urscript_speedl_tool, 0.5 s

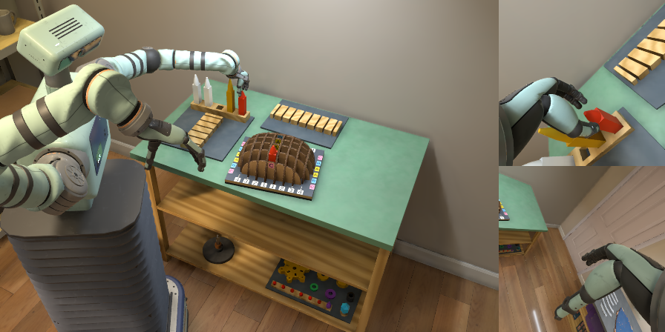R -145 589 663, 0 100 0, 100 0 6, 81, tips 13 -10 103, 18 89 104, 3 90 105. L -31 1038 1620, 0 100 0, -42 0 -91, 37, tips 13 -14 105, 18 -64 106, 3 -64 105. Base. Camera 1190, 0 67 74, 100 0 0

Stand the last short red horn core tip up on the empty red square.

speedl(in_tool([0.000, 0.000, 0.000, 0.00, 0.00, 0.00]), a=5) # right
rq_move(0) # right
set_thumb([0.000, 0.000, 0.000]) # right
set_index([0.000, 0.000, 0.000]) # right
set_middle([0.000, 0.000, 0.000]) # right
speedl(in_tool([0.000, -0.001, 0.055, 0.00, 0.00, 0.00]), a=5) # left
rq_move(138) # left
set_thumb([0.000, 0.000, 0.000]) # left
set_index([0.000, 0.000, 0.000]) # left
set_middle([0.000, 0.000, 0.000]) # left
set_base([0.000, 0.000, 0.000])
